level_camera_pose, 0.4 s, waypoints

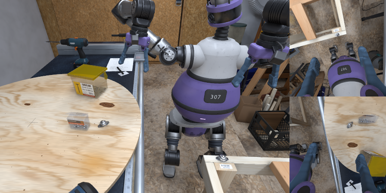R -48 275 640, -19 98 -11, -92 -14 38, 100. L 349 262 462, 0 100 0, -100 0 4, 100. Camera 557, 0 56 83, 100 1 0
R488569410481598489408486538100 L587565366500600500400500504100

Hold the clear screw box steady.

R473579401457589486432478570100 L587566365
